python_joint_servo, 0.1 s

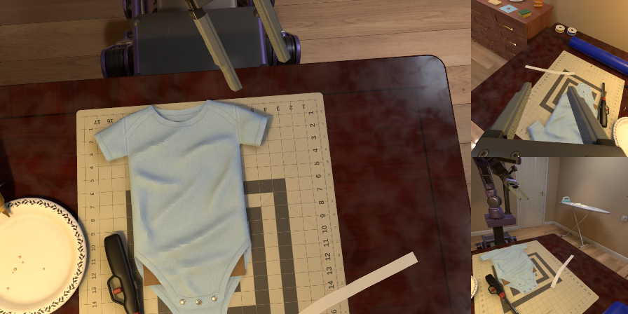R joints -64 -13 -56 121 26 18 132, 521 88 1134, 71 36 -61, 48 -88 4, 60. Torso joints 53. Camera 765 39 1736, -21 2 -98, 8 100 0
arm.servo_j([-1.110, -0.221, -0.978, 2.113, 0.457, 0.322, 2.312])
arm.gripper.move(0.060)
torso.move(0.053)

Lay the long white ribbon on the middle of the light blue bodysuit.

arm.servo_j([-1.263, -0.149, -1.121, 2.067, 0.539, 0.367, 2.251])
torso.move(0.052)
